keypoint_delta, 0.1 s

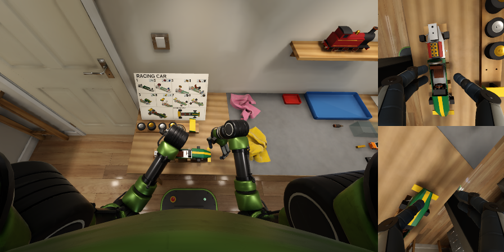R 146 772 259, 3 96 -29, 66 -23 -71, 64, tips 0 -41 145, 12 40 146, -12 40 146. L -69 754 286, -16 98 -7, 20 10 97, 48, tips 0 33 145, 12 -33 147, -12 -32 147. Base. Head 0 62. Camera 1684, 0 88 47, 100 0 0

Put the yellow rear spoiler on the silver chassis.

R521499507499501507498498494t500499500m500500500 L535507556493496504504502511t500500500i500500500m500500500 B500500500
